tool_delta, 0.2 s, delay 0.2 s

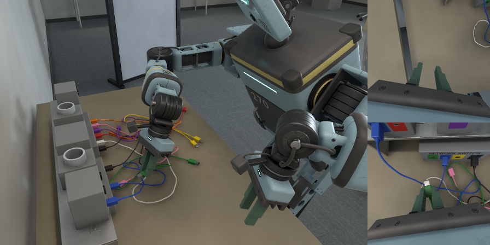R -115 580 653, -32 91 -26, -61 1 79, 16. L 136 484 414, -29 96 -1, -7 -1 100, 32. Base. Camera 680, 0 53 85, 100 0 0

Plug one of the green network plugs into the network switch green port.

R526512551488500526492 L500500500 B500500500
